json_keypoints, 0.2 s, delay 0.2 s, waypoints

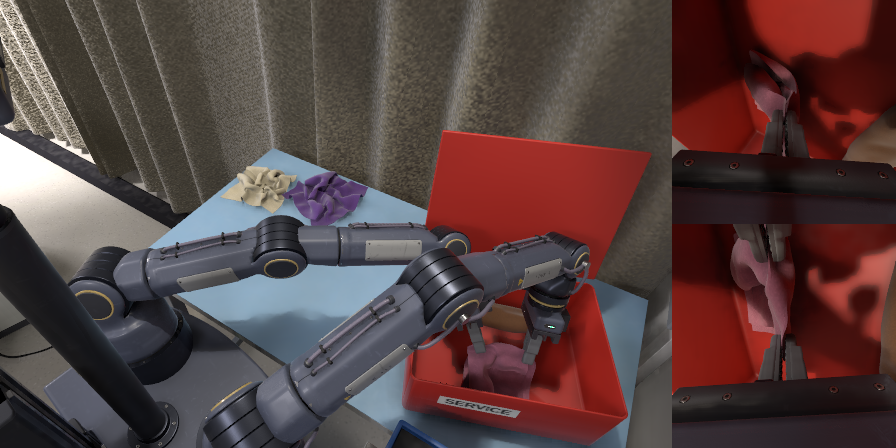R 530 -462 78, -38 -19 -91, 81 40 -42, 4. L 487 -378 82, -14 -58 -80, 82 38 -43, 3. Base. Camera -23 -434 868, 53 45 -72, 65 -76 0
{"right": {"points": [575.8, -439.1, 186.8, 520.5, -466.3, 83.2, 539.8, -456.8, 73.1]}, "left": {"points": [504.1, -307.9, 178.3, 496.1, -373.2, 77.3, 477.3, -382.0, 87.1]}, "base": [0.0, 0.0, 0.000]}

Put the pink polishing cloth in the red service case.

{"right": {"points": [589.3, -430.9, 175.8, 543.3, -453.5, 66.8, 561.5, -444.6, 59.4]}, "left": {"points": [518.8, -299.3, 162.0, 517.8, -361.0, 58.6, 500.1, -369.3, 65.8]}}
